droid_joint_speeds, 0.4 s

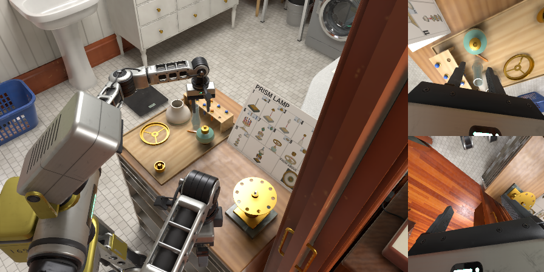R joints 133 31 -102 95 -52 97 -117, 388 -109 399, 0 0 -100, 0 100 0, 110. L joints 74 77 -70 71 -93 93 -94, 417 557 169, 1 -4 -100, -100 -6 0, 47. Torso joints 445. Base. Camera 378 -453 1151, 3 66 -75, 100 -5 0

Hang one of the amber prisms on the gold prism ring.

[0.00, 0.00, 0.00, 0.00, 0.00, 0.00, 0.00, 0.00, -0.03, 0.05, 0.00, -0.24, -0.06, -0.04, -0.30, 0.57, 0.000, 0.000, 0.000, 0.000]
